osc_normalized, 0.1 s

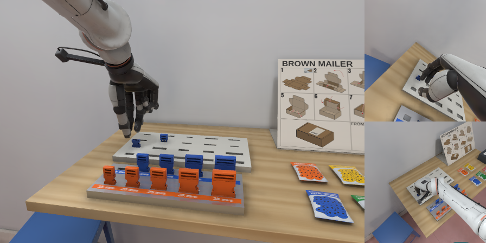R 658 -127 95, 2 0 -100, 99 -12 2, 24, tips 21 44 177, 33 88 178, 9 89 178, -14 57 93, -31 56 84. Base. Camera 3 -318 318, 95 7 -30, 7 -100 -1

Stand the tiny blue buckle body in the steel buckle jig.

[0.100, 0.001, -0.046, 0.000, 0.000, 0.000, 0.65, 0.000, 0.000, 0.000, 0.000, 0.000, 0.000, 0.000, 0.000, 0.000, 0.000, 0.000, 0.000, 0.000, 0.000, 0.000, 0.000, 0.000, 0.000]
